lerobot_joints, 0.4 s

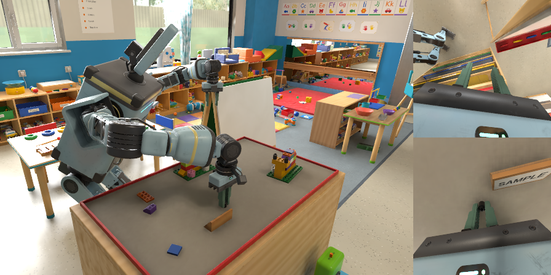R joints 136 53 -117 90 -80 77 71, 555 -359 25, 0 0 -100, -61 -79 0, 14. L joints 130 73 -79 116 102 -107 -22, 421 372 165, 0 0 -100, 93 38 0, 42. Torso joints 368. Base. Camera 595 -1167 598, -12 92 -38, 99 14 2
{"right_j1.pos": 136.2, "right_j2.pos": 52.9, "right_j3.pos": -116.6, "right_j4.pos": 89.8, "right_j5.pos": -79.7, "right_j6.pos": 76.5, "right_j7.pos": 71.2, "right_grip.pos": 13, "left_j1.pos": 129.8, "left_j2.pos": 72.7, "left_j3.pos": -78.6, "left_j4.pos": 116.2, "left_j5.pos": 102.3, "left_j6.pos": -106.9, "left_j7.pos": -22.1, "left_grip.pos": 39, "t1.pos": 367.8, "forward.pos": 0.0, "left.pos": 0.0, "turn_left.pos": 0.0}

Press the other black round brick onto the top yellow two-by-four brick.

{"right_j1.pos": 142.8, "right_j2.pos": 50.5, "right_j3.pos": -115.3, "right_j4.pos": 97.0, "right_j5.pos": -76.2, "right_j6.pos": 81.1, "right_j7.pos": 80.0, "right_grip.pos": 0, "left_j1.pos": 129.6, "left_j2.pos": 72.7, "left_j3.pos": -78.7, "left_j4.pos": 116.2, "left_j5.pos": 102.2, "left_j6.pos": -106.8, "left_j7.pos": -22.1, "left_grip.pos": 39, "t1.pos": 368.6, "forward.pos": 0.0, "left.pos": 0.2, "turn_left.pos": 0.0}
